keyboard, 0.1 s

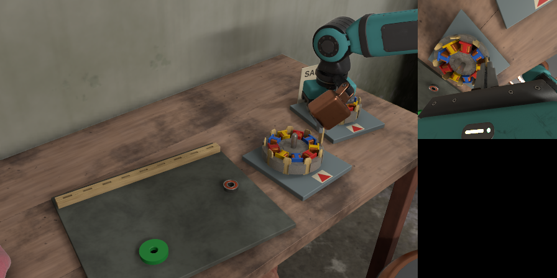R 277 611 929, 0 100 0, 99 0 17, 3. Camera 710, 0 57 82, 100 0 0

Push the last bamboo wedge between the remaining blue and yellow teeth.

> f2 x3
